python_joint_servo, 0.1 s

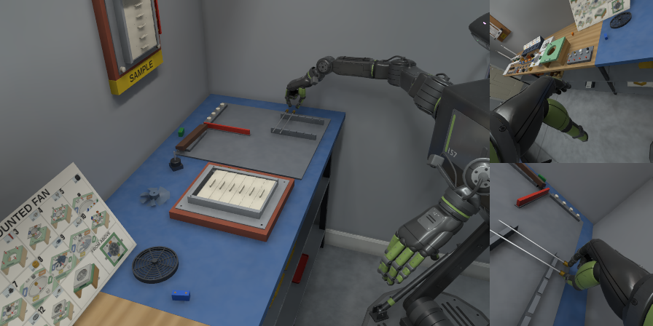R joints 117 114 -116 62 90 -42 -14, 221 -818 862, 7 -7 -100, 77 -64 10, 6, tips 14 32 124, 16 62 125, 7 43 74, -10 40 66, -22 39 59. L joints 95 66 -71 124 74 -89 57, 440 250 1060, 0 0 -100, -100 0 0, 96, tips 15 12 123, 21 -106 124, 4 -106 125, -13 -107 122, -28 -104 102. Torso joints 382. Base. Camera 930 761 1744, -24 -79 -56, -95 31 -3
right.servo_j([2.042, 1.994, -2.021, 1.083, 1.572, -0.739, -0.246])
right.gripper.move(0.006)
right.move_thumb(0.014, 0.032, 0.124)
right.move_index(0.016, 0.062, 0.125)
right.move_middle(0.007, 0.043, 0.074)
right.move_ring(-0.010, 0.040, 0.066)
right.move_little(-0.022, 0.039, 0.059)
left.servo_j([1.662, 1.146, -1.242, 2.169, 1.288, -1.546, 0.989])
left.gripper.move(0.096)
left.move_thumb(0.015, 0.012, 0.123)
left.move_index(0.021, -0.106, 0.124)
left.move_middle(0.004, -0.106, 0.125)
left.move_ring(-0.013, -0.107, 0.122)
left.move_little(-0.028, -0.104, 0.102)
torso.move(0.382)
base.move(0.000, 0.000, 0.000)

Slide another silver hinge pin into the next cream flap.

right.servo_j([2.070, 1.993, -2.083, 1.063, 1.597, -0.703, -0.268])
right.move_thumb(0.015, 0.032, 0.124)
right.move_little(-0.021, 0.039, 0.059)
